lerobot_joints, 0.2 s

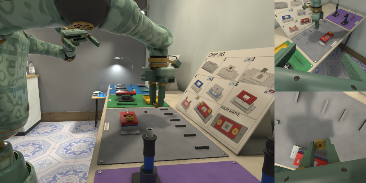R joints 107 49 -102 84 -116 98 -14, 577 -326 78, 1 0 -100, 30 -95 0, 25. L joints 86 37 -54 142 88 -80 -133, 399 -8 280, 37 -78 -50, -93 -31 -21, 110. Torso joints 236. Camera 266 -801 220, 44 88 -18, 90 -44 2
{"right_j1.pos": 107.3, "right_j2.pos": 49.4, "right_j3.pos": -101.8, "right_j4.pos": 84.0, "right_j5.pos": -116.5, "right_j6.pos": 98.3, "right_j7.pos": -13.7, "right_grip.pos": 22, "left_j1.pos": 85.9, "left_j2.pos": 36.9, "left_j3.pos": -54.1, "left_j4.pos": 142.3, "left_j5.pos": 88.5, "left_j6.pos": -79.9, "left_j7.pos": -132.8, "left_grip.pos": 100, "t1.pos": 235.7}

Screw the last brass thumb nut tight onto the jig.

{"right_j1.pos": 110.1, "right_j2.pos": 50.5, "right_j3.pos": -104.9, "right_j4.pos": 89.7, "right_j5.pos": -115.0, "right_j6.pos": 97.3, "right_j7.pos": -30.0, "right_grip.pos": 17, "left_j1.pos": 86.0, "left_j2.pos": 36.9, "left_j3.pos": -54.1, "left_j4.pos": 142.3, "left_j5.pos": 88.5, "left_j6.pos": -80.0, "left_j7.pos": -132.7, "left_grip.pos": 100, "t1.pos": 235.7}
